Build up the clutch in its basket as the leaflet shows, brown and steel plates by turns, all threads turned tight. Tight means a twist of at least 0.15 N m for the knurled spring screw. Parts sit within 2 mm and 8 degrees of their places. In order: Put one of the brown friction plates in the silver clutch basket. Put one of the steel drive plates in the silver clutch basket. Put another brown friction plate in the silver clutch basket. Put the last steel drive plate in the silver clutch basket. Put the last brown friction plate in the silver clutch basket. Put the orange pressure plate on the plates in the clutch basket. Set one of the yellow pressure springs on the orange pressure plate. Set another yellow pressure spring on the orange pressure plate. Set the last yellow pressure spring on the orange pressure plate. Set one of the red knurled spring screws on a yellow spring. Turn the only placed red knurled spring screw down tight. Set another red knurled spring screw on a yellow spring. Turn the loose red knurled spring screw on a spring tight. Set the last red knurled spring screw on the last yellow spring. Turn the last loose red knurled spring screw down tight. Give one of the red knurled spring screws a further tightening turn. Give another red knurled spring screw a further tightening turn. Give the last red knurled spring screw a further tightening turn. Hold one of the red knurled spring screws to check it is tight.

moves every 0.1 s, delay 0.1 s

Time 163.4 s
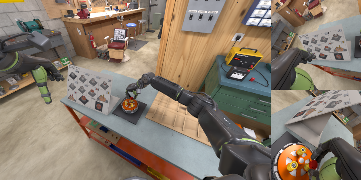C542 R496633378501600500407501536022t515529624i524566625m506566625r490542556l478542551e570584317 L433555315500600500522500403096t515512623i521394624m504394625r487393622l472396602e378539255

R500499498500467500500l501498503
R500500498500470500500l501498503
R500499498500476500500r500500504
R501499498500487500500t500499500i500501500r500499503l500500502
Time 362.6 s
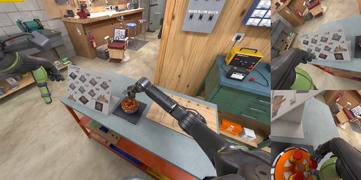C542 R496634377500600499451501587018t515531625i524563626m507565626r490540566l479539560e564601307 L433556315500600500522500403096t515512623i521394624m504394625r487393622l472396602e378539254

R501499499500519500500t503522491i498484495m499485495r500500497l500500497
R501499499500519500500t504530487i497481493m499483492
R501499498500518500500r500500497
R501499498500518500500t504526489i497485494m499486493r500500497l501501498
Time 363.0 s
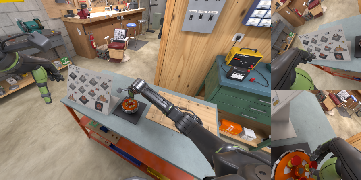C542 R496634378500600500476500597013t514533623i525560625m506562625r490540564l479539557e560603306 L433556315500600500522500403096t515512623i521394624m504394625r487393622l472396602e378539254

R501499498500519500500t505523491i497487495m499487494l501501498
R501499499500519500500t506526489i496486494m499485493r500500497l501501498
R501499499499519499500t506528488i496484494m499483492r500500497l500500498
R502498499499518499500l500500498
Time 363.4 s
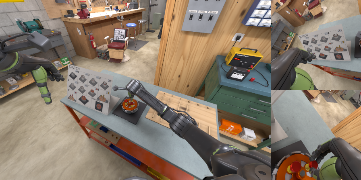C542 R495634378500600500504500600013t513533623i525560625m507563625r490540561l479540555e554604306 L433556315500600500522500403096t515512623i521394624m504394625r487393622l472396602e378539254

R502499499500518500500r500501497l500500498
R501499498500519500500l500501498e484495503
R502498498500518500500t507529488
R502499498499511500500
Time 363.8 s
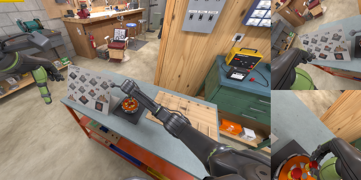C542 R496633378500600500531500595012t513534623i526559625m507563625r490541557l479541552e547603306 L433555315500600500522500403096t515512623i521394624m504394625r487393622l472396602e378539254

Rt508529488r499501499l500501499
hold
hold
R501499498500494500500t504515495i497492497m499491496
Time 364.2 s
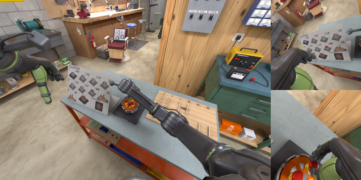C542 R496633378500600500541500591012t513534623i526559626m507563625r490542556l478542551e545602306 L433555315500600500522500403096t515512623i521394624m504394625r487393622l472396602e378539254

R501499498500487500500t499500500i500499500m500499500r501499501l500499500
R502499498500475500500t499498500i500502500m500502500
R502499499500465500500t499496500i500503500m500504500
R502499499500461500500t499496499i500503499m500505499
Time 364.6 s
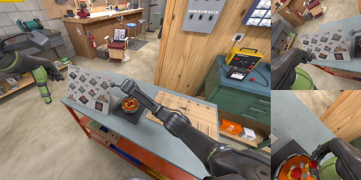C542 R496633378500600500522500597016t514532624i526562626m507564626r490541557l478541551e550603306 L433555315500600500522500403096t515512623i521394624m504394625r487393622l472396602e378539255

R501499499500460500500m500504500
R501499499500460500500t500498500m501500500
R501499500501463501500i500503500m500499500r500500502l501500501
R502498500501477501500t501499501i499502500m500498500l501499503
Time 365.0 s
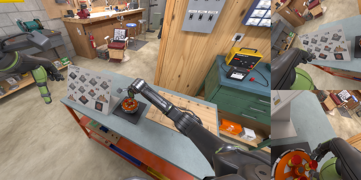C542 R496634377501600499465501594023t513528623i526564625m507568625r491541557l478541551e561602307 L433555315500600500522500403096t515512623i521394624m504394625r487393622l472396602e378539255

Ri498501500m499499500r499500505
R500498499t502500501l500499506
hold
Rr500500502l500499504
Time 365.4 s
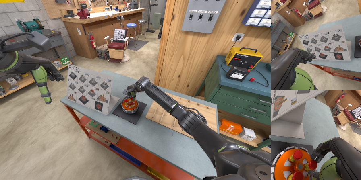C542 R496633378501600500447500585024t514527624i524566625m506567625r490540561l479540555e565601307 L433555315500600500522500403096t515512623i521394624m504394625r487393622l472396602e378539255

Rr500500502l501499502
Rt500506500i500496500m500495500r500500503l501500502
R501499499
Ri500496500m500495500r500500502
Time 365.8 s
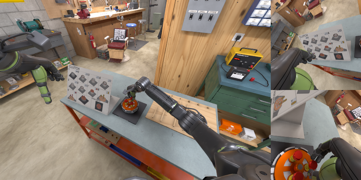C542 R496633378501600500447500585020t515530625i524564625m506564625r490540565l479539559e564601307 L433555315500600500522500403096t515512623i521394624m504394625r487393622l472396602e378539255

Rt500501499i499500500m500499499
Rt501513496i499495498m500494497r500500499l500500499
Rt502525490i498489496m499488494r500500497l500500497
R502499499t504532486i498484495m499484493
Rr500500497
Ri497485495r500500497l501501498
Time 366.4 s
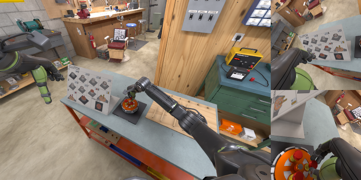C542 R496634378501600500447501585014t515534624i524562625m506562625r490540563l479540557e565601307 L433555315500600500522500403096t515512623i521394624m504394625r487393622l472396602e378539255

Rt502523491i498489496m500489495l501501498
R501498499500504500500t502521492i498490496r500500497l501501498
R501498499500511500500l500500498
R501498499500516500500r500501497l500500498
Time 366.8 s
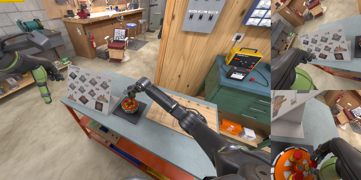C542 R496633378501600500449500586014t515533624i524562625m506562625r490540561l479540555e565601307 L433555315500600500522500403096t515512623i521394624m504394625r487393622l472396602e378539255

R501498499500519500500e491501500
R501499499500519500500t503522491r500501498l500501498
R501499499500519500500t505525490i497489496m500486494r500501498
R502498499500519500500t507528488i497487495m499485493l500501498
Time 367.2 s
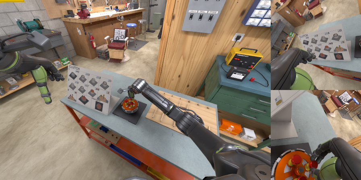C542 R496634377500600500473500596013t512534624i524561625m506563625r490541558l479541553e561603307 L433555315500600500522500403096t515512623i521394624m504394625r487393622l472396602e378539255

R502498500500519500500t508529487m499484492r500501499
R502499499499519500500i497486495r499501499
R502498499499519500500m500484493
R502498499500518500500
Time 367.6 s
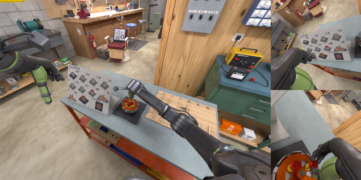C542 R496634378500600500500500600013t512534623i524561625m506563625r490542556l478542551e555604306 L433555315500600500522500403096t515512623i521394624m504394625r487393622l472396602e378539255

R502498499500518500500
R502498499500519500500t510529487r500501500
R502499499499519499500
R502499499499515499500
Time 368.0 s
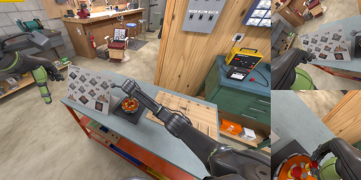C542 R496634378499600500527500596013t511534623i524561625m506563625r490543556l478542551e548603306 L433555315500600500522500403096t515512623i521394624m504394625r487393622l472396602e378539254

hold
R503498498500502500500
Rt512529487
hold
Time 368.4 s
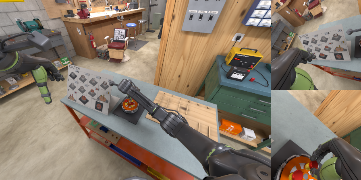C542 R496633378500600500540500592013t511534623i524561625m507563625r490543556l478542551e544602306 L433555315500600500522500403096t515512623i521394624m504394625r487393622l472396602e378539255

R503499498500497500500t506516495i498493498m499491497
R503499499500492500500t499500500i500499500m500500501
R503499499499482500500t499498500i500502500m500502500e517500502
R503499499499471500500t499496500i500504500m500504500
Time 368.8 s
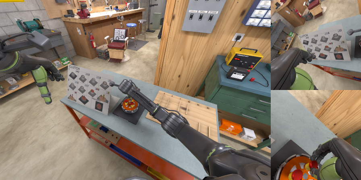C542 R496633378500600500535500594014t512533624i524562625m506563626r490543556l478542551e546603306 L433555315500600500522500403096t515512623i521394624m504394625r487393622l472396602e378539255

R502499499500463500500
R501499499500460500500m500502500
R501499498500460500500m500499500
R500499499500460501500t501498500m500499500r500499501l500500501
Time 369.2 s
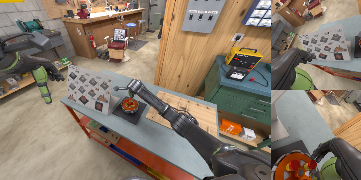C542 R496634378501600499487501599022t511530624i524565625m506567626r490543556l478542551e557603306 L433555315500600500522500403096t515512623i521394624m504394625r487393622l472396602e378539255

R500499499501469501500i500499500r500499502
R501499499501484501500
Rt502499500i499500500r500498503l500500503
Rr500498503l500500501
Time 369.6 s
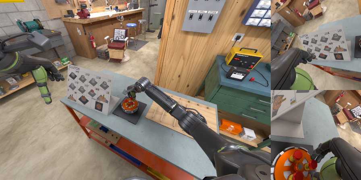C542 R496634378501600500447501585023t512528624i524565625m506566626r490542558l478542552e564601307 L433555315500600500522500403096t515512623i521394624m504394625r487393622l472396602e378539255

Rl500500501
Rt502504501i500495500m500494500r500500507l501497506
Ri500496500r500500506
Rt501504500i500498500l501498505
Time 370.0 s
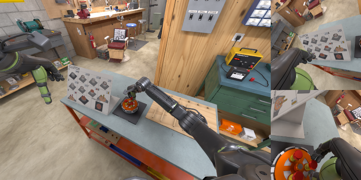C542 R496634378500600500447500585022t514528624i523565625m506565626r490540562l478541555e565601307 L433555315500600500522500403096t515512623i521394624m504394625r487393622l472396602e378539255

R501499499t501506500i500501500m500500499
Rt501506498i500497499m500496498
Rt502518494i499490497m499490495r500500498l500501498
Rt503527489i498484495m499483493r500500497l501500497
Rt504530487i497483494m499482492l501500497
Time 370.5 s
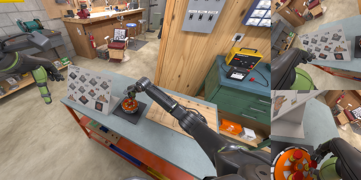C542 R496634378500600500447500585015t515533624i524563625m506563625r490540565l478539558e565601307 L433555315500600500522500403096t515512623i521394624m504394625r487393622l472396602e378539255

R500498499r500500497l501501497
Rr500500497l501501498
R500498499500504500500t504530486l500500498
R500498499500512500500r500500497l500500498
R500498499500517500500e493502500
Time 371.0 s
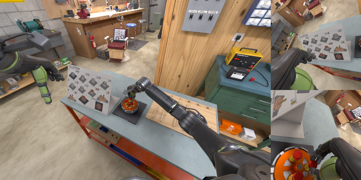C542 R496634378501600500449501586013t514533624i524562625m506561625r490540561l479540555e564601307 L433555315500600500522500403096t515512623i521394624m504394625r487393622l472396602e378539254

R501498499500518500500r500501497l500501498
R501498499500519500500
R501498499500519500500
R502498499500519500500t510530487r500501498l500501499
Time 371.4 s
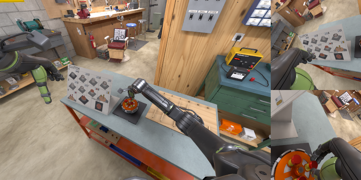C542 R496633378500600500472500596013t510534623i524561625m506562626r490541558l479540553e561603307 L433555315500600500522500403096t515512623i521394624m504394625r487393622l472396602e378539255

R502498499500519500500
R502498499499519500500t513530487l500501499
R502498499499519500500
R502498498500519500500t514530487m499481491r499502499
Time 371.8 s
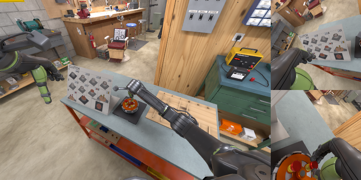C542 R496633378500600500500500600012t508534623i524559625m507563626r490542557l478542551e555604306 L433555315500600500522500403096t515512623i521394624m504394625r487393622l472396602e378539254

R502498498500519499500
R502498498499519499500t516530487m498481491
R502498498499519500500
R502498498499515500500
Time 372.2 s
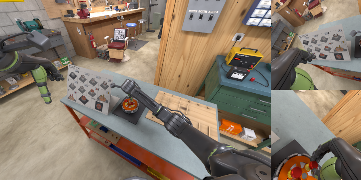C542 R496633378500600500527500596012t508534623i524559625m508563626r489543556l478542551e548603306 L433555315500600500522500403096t515512623i521394624m504394625r487393622l472396602e378539254

R502498498500508499500t517530486
hold
R503498498499501500500
Rt518530486
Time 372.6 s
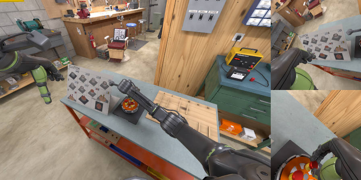C542 R496633378500600500540500592012t509535623i524559625m506563626r489543556l478542551e544602306 L433555315500600500522500403096t515512623i521394624m504394625r487393622l472396602e378539254

hold
R502498498500498500500t510516495i498493498m499490496e504497503
R502498498500492500500t499500500i499500500m500499500e509498502
R503498498500482500500t500498500i500502500m500502500
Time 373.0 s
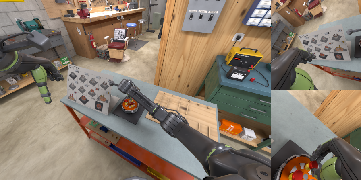C542 R496633378500600500539500592012t509534623i524560625m506563626r489543556l478542551e545602306 L433555315500600500522500403096t515512623i521394624m504394625r487393622l472396602e378539254

R503499499499471500500t500496500i500504500m500504500
R503499499500463500500t500496499i500504499m500504499
R502499499500460500500
R501500499500460500500t500498500m500501500
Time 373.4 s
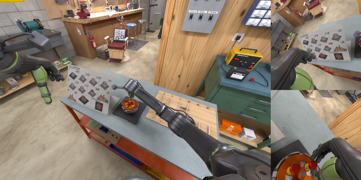C542 R496633378500600500502500600020t509530623i524564625m506567626r489543556l478542551e555603306 L433555315500600500522500403096t515512623i521394624m504394625r487393622l472396602e378539255

R501499499500460500500
R501498500501469501500t502499501i500499501m500499500r500499502l500499501
R501498500501485501500t504499501i500500501r500498506l501498505
R501499499t505499501m500499500r500499504l500499503
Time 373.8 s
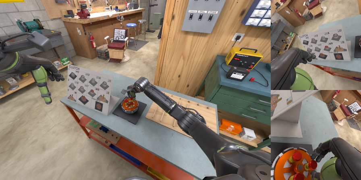C542 R496633378501600500450501587024t509528623i524566625m506568626r489543556l478542551e564601307 L433555315500600500522500403096t515512623i521394624m504394625r487393622l472396602e378539255

R501499498500499500500m500499500r501497504l501499506
Rr501498504
Rt501500500l501499504
Rt501505500i499495500m500494500r500501504
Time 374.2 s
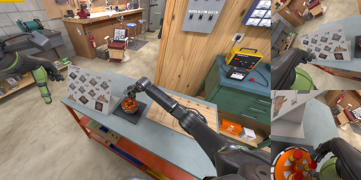C542 R496633378501600500447500585024t514527624i524566625m506567626r490540562l479540557e565601307 L433555315500600500522500403096t515512623i521394624m504394625r487393622l472396602e378539255

hold
R501500499t501505500i500495500m500494499
R501500499t500504500i500500499m500499499
Rt501511497i499493498m500493497r500500499
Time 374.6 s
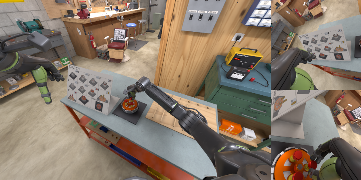C542 R496634378500600500447500585017t515531625i524563626m506563626r490540566l479539559e565601307 L433555315500600500522500403096t515512623i521394624m504394625r487393622l472396602e378539255

Rt503522492i498488496m500488495r500500497l500500498
Rt504531486i497482494m499483492
Rr500500497l501500497
Ri497483494m499483493r500500497
Rl501501498
R501499499500504500500t502522491i497487495m500487494r500500497l500500498
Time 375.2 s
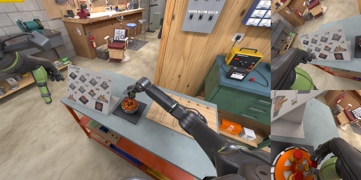C542 R496634378501600500447500585013t515534624i524561625m505562625r491540562l479539556e565601307 L433555315500600500522500403096t515512623i521394624m504394625r487393622l472396602e378539255

R501499499500512500500t502521492i497488496m500488495l500500498
R501499499500517500500r499500497l500500498
R501499499500518500500t504523491l500501498
R502499499499519500500t505525490i498487495m500486494r500501498l500501498e490501501
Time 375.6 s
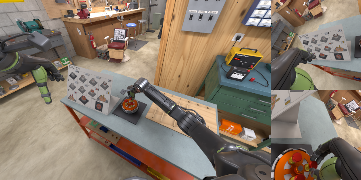C542 R496634378500600500460500591013t513533624i524561625m506562626r490540559l479540554e563602307 L433555315500600500522500403096t515512623i521394624m504394625r487393622l472396602e378539255

R502499499499519500500t507528489i498486495m500484493r500501498
R502499499500519500500t509530487i497485494m499482491l500501499
R502499499500519500500r500501499l500501499
R502499498499519500500t512530487
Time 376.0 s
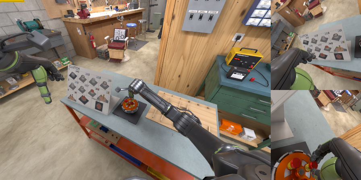C542 R496633378500600500486500599012t509534623i524559625m507563626r490541557l479541552e558603306 L433555315500600500522500403096t515512623i521394624m504394625r487393622l472396602e378539255

R503499499499519500500m499481491r500502499
R503499499500519500500
R503499499500520499500t516529487
R503499498499520499500
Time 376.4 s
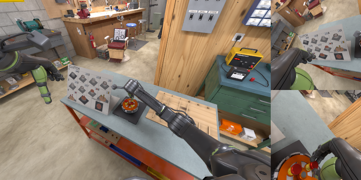C542 R495633378499600500513500599010t506535623i524558625m505563626r490543556l478542551e552604306 L433555315500600500522500403096t515512623i521394624m504394625r487393622l472396602e378539254

R504499498499520499500t520529487m500480490
R504499498499516499500
Rt524528487
hold
